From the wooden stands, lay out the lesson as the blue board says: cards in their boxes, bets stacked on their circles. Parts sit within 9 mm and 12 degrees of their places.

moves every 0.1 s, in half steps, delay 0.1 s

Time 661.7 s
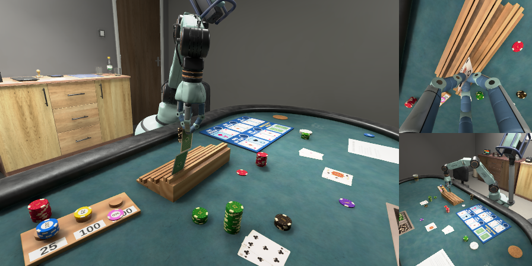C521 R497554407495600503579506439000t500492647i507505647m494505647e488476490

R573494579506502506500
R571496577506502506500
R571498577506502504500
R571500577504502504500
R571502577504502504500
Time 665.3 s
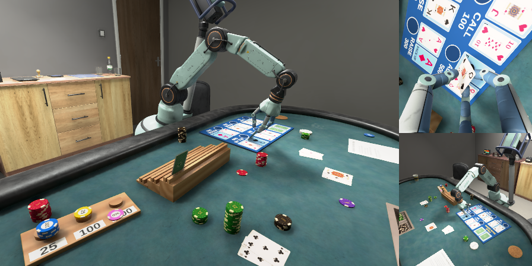C521 R576580480473593524570536438030t500477647i520511647m480512647e525487504

R520536482
R518536484
R514530488
R510522492
R510510490500500498500
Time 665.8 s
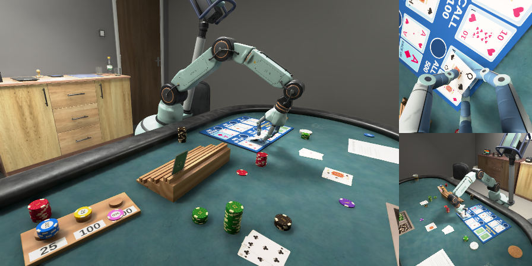C521 R580588476471593524569537438030t500477647i520511647m480512647e530494501

R512504488
R516498486
R518496486
R510498490
hold
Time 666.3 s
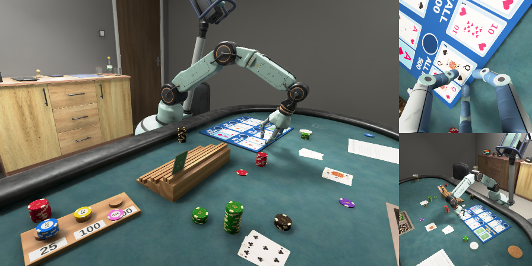C521 R585589473472593524570537438030t500477647i520511647m480512647e532498499

hold
hold
R490486488500500498500t500501500i499500500m501499500
R476472474498500496500t500504498i496498498m504497498
R454462454494498494500t500503500i497499500m502498500
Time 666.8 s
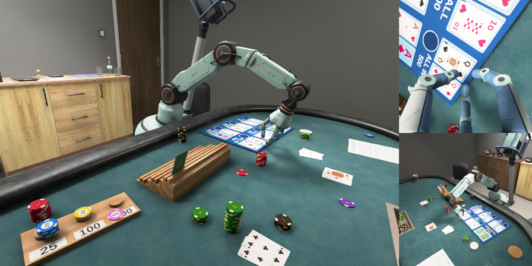C521 R582586470474593524570535438028t500478647i519511646m481511647e530496499

R438460438494498492500t500503499i497498499m504498499
R431462430494498492500
R431464426492498492500t500500501i500500501m500501500
R431468428492498492500t500499501i501500501
R429468425492498490500m498501501
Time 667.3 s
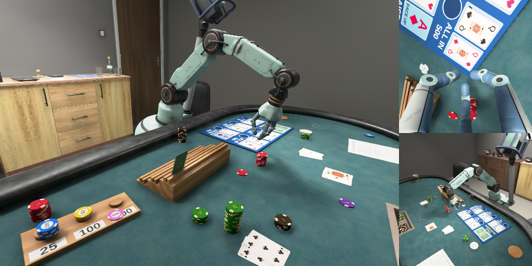C521 R564576451481597517574526438023t500480647i517510647m484510646e517485496

R427470423494498492500
R429470423492498492500
R431474426492498492500
R427472425492498492500
R429474425492498492500
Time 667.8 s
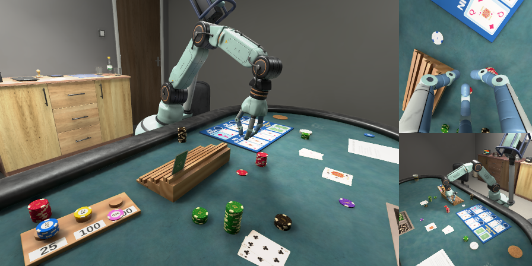C521 R546569432489599511576516438024t500480647i517510647m483510647e507481494

R429474425492498492500
R429476423492498492500
R429478423492498492500
R427478423492498492500
R429480425492498492500
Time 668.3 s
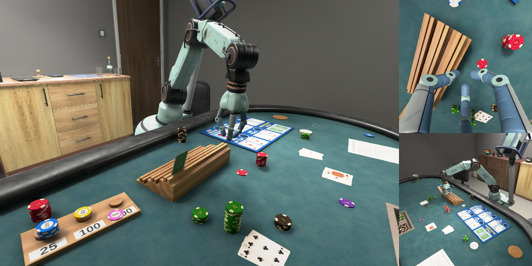C521 R524561409498600504579504438024t500480647i517510647m483510647e497480487

R429480423492498492500
R427482421492498492500
R427484423492498492500
R427486423490498492500
R427490423490500490500
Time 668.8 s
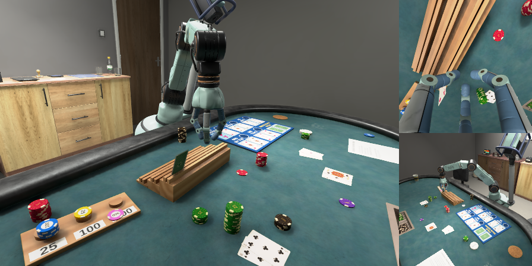C521 R504556388506600497580494440024t500480647i517510647m483510647e488486476

R431496428492500492500
R446506442494498494500
R464512462494498496500
R482508482
R496502496
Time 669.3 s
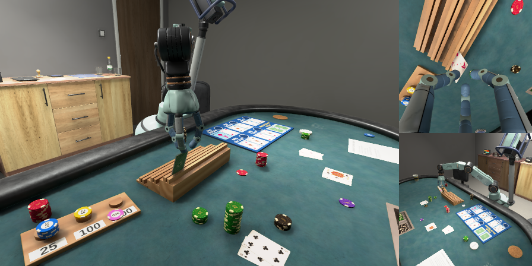C521 R491557375511599492580486441024t500480647i517510647m483510647e481494467

hold
hold
hold
R502510502
R504520504t500506500i495498500m505497500
R500524504
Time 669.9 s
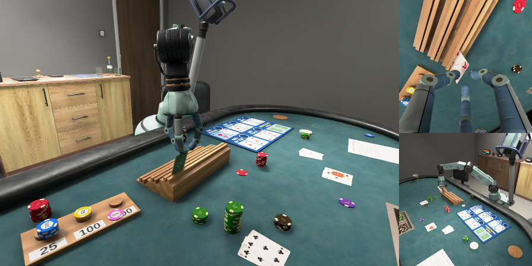C521 R492559375511599492580486441023t500481647i517510647m483510647e481494467

R496520506t500506500i495497500m505497500
R492516506t500506500i495497500m505497500
R490510508t500506500i495497500m505497500
R488502508t500506500i495497500m505497500
R486496510t500506499i495497499m506497499
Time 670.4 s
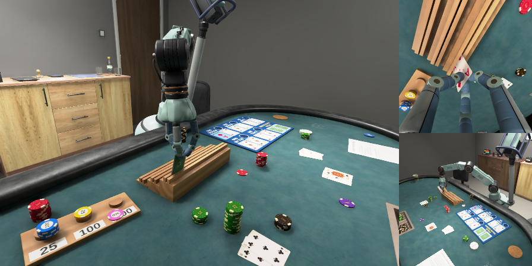C521 R490563377511599492580486441005t500490647i509506647m491506647e481492469

R484494512t500501499i495497499m506496499
R482496512t500503498i496497498m504497498
R482498512t500504498m503497497
R486496512t500505498i496497497m504497497
R492480508
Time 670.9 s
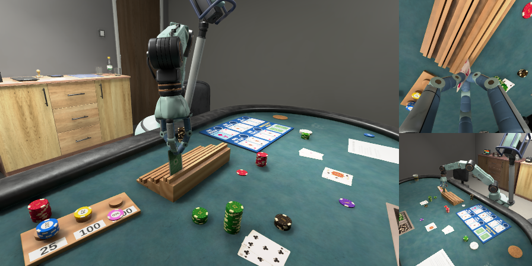C521 R485562380511599492580486441000t500491647i507504647m493504647e480488472

R500464510
R514458538504502502500
R526462570506502506500
R535468590506502508500
R537476596508502508500
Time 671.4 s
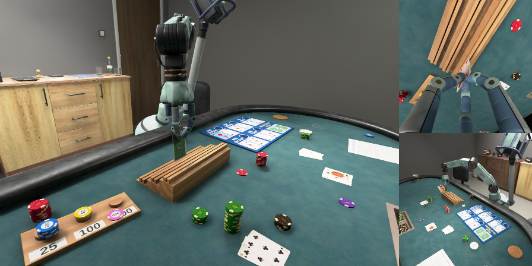C521 R490552394507600494579491440000t500491647i507504647m494504647e483478484

R537482600508502508500
R537488600508502508500
R537492600508502508500
R537494600508502508500
R539498600508502506500
